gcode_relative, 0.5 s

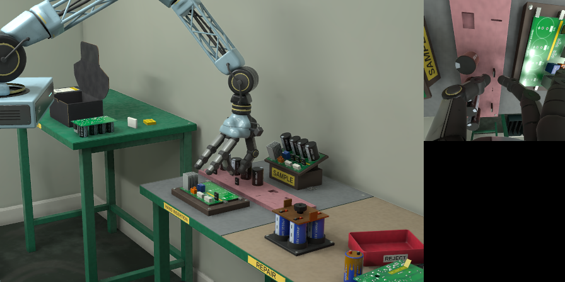R 755 41 66, -6 -4 -100, -87 -48 8, 14, tips 0 -20 176, 30 123 158, 0 17 178, -30 125 156. Base. Camera 537 -2034 748, 6 96 -27, 100 -7 0

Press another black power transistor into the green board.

G91 G1 X0.3 Y-1.1 Z-6.2 A0.0 B0.0 C0.0 S12.6
M100 (thumb) 0.0 1.5 -0.5
M100 (middle) 0.0 -1.4 -0.1
